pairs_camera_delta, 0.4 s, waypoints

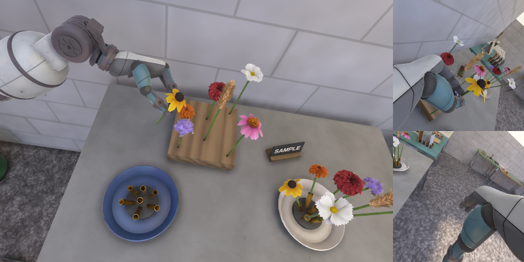R -188 378 91, -14 51 85, 94 34 -5, 119, tips 21 -14 152, 30 130 154, 6 130 155. L -70 -63 559, 47 88 5, -69 41 -60, 2, tips 21 -44 153, 30 -65 154, 6 -67 154. Base. Camera 1567, 14 -51 -85

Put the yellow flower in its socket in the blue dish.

R: position x=+0 y=+0 z=+0 | L: position x=+26 y=+139 z=-43 rotation rx=-3.5 ry=-3.2 rz=+15.9 grip=-2 thumb thumb_x=+1 thumb_y=-6 thumb_z=-2 index index_x=+0 index_y=+4 index_z=-2 middle middle_x=+0 middle_y=+1 middle_z=+0 | base forward=+0 left=+0 turn_left=+0.0
